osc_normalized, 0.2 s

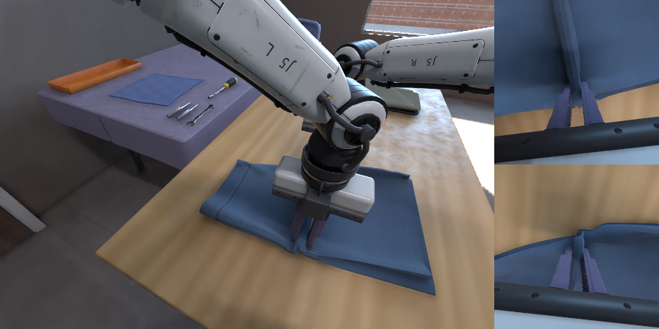R 563 -92 17, 0 -1 -100, -23 -97 1, 17. L 373 -48 17, 0 0 -100, -22 -98 0, 17. Base. Head 11 42. Camera 151 16 388, 73 14 -67, 19 -98 0

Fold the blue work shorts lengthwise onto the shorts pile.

[0.000, 0.000, 0.000, 0.006, 0.004, 0.003, 0.78, 0.001, -0.002, -0.001, 0.001, -0.002, -0.004, 0.78, 0.000, 0.000, 0.000, 0.000, 0.000]
